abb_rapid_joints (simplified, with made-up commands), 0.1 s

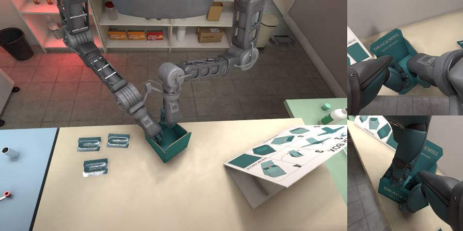R joints -18 20 -32 115 13 -52 4, 316 -42 22, -9 13 -99, 83 56 0, 27, tips 15 24 124, 21 65 126, 4 67 125, -13 66 122. L joints 5 20 -62 119 -8 -93 90, 293 -10 78, -17 -27 -95, -90 -36 26, 0, tips 14 -39 124, 22 -48 125, 4 -50 124, -13 -47 121. Torso joints 528. Camera 660 -44 745, -51 10 -86, 9 99 7
T_ROB_R: MoveAbsJ [-17.6,20.4,-32.3,115.0,13.5,-51.7,3.8], v10, fine, tool0;
T_ROB_R: g_MoveTo 27.1;
T_ROB_R: Set_thumb [15.0,23.7,124.1];
T_ROB_R: Set_index [20.9,64.7,125.5];
T_ROB_R: Set_middle [4.2,66.9,125.0];
T_ROB_R: Set_ring [-12.6,66.2,121.6];
T_ROB_L: MoveAbsJ [4.6,20.1,-62.4,118.9,-8.1,-92.7,90.2], v10, fine, tool0;
T_ROB_L: g_MoveTo 0.0;
T_ROB_L: Set_thumb [14.5,-39.2,124.1];
T_ROB_L: Set_index [21.7,-48.1,124.8];
T_ROB_L: Set_middle [4.4,-49.5,124.1];
T_ROB_L: Set_ring [-12.5,-46.6,121.4];
Set_torso [527.7];

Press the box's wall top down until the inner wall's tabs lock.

T_ROB_R: MoveAbsJ [-17.8,20.8,-31.9,115.0,14.4,-51.6,3.9], v30, fine, tool0;
T_ROB_R: g_MoveTo 24.1;
T_ROB_R: Set_thumb [15.0,22.7,124.1];
T_ROB_R: Set_index [20.9,59.7,125.5];
T_ROB_R: Set_middle [4.2,62.9,125.0];
T_ROB_R: Set_ring [-12.6,61.2,121.6];
T_ROB_L: MoveAbsJ [4.4,20.2,-62.8,118.0,-8.7,-92.1,90.5], v60, fine, tool0;
T_ROB_L: Set_thumb [16.0,-47.2,121.9];
T_ROB_L: Set_index [21.0,-44.5,123.4];
T_ROB_L: Set_middle [4.4,-48.8,124.3];
T_ROB_L: Set_ring [-12.6,-46.5,121.4];
